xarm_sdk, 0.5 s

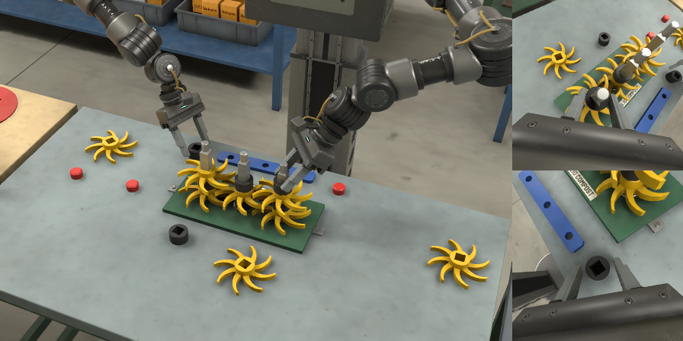R 415 -201 879, 20 46 -87, 91 -41 0, 57. L 564 79 978, 34 -51 -79, -84 -55 -1, 40. Base. Camera 1608 386 1932, -72 -25 -65, -34 94 1
right.set_servo_cartesian([414.6, -200.8, 879.1, -179.8, -30.1, 65.7])
right.set_gripper_position(440)
left.set_servo_cartesian([563.5, 79.2, 978.2, -179.6, -38.0, -56.9])
left.set_gripper_position(311)
base.move(0.0, 0.0, 0.0)

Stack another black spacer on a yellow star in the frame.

right.set_servo_cartesian([415.4, -200.6, 878.6, -179.8, -30.1, 65.7])
right.set_gripper_position(66)
left.set_servo_cartesian([563.8, 79.3, 976.1, -179.6, -38.0, -56.9])
left.set_gripper_position(442)
base.move(-0.2, 0.0, 0.0)
